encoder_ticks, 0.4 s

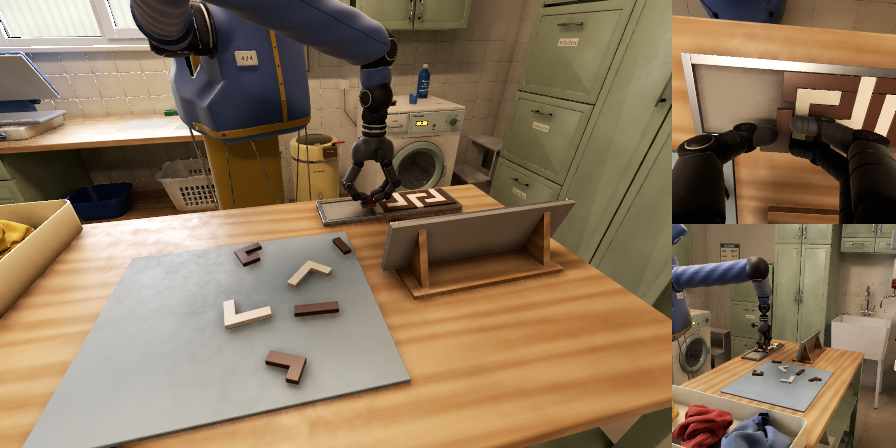R joints 101 16 -110 111 -71 4 118, 646 43 50, 0 -2 -100, 41 91 -1, 12, tips 0 -18 159, 15 16 160, -15 16 160. Torso joints 676. Camera 1202 -486 430, -69 51 -52, 60 80 -1
3198,2226,791,3307,1240,2089,3388,12,0,-18,159,15,16,160,-15,16,160,676

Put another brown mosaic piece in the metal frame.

3189,2223,790,3304,1244,2079,3392,0,0,-13,157,15,13,159,-15,13,159,676
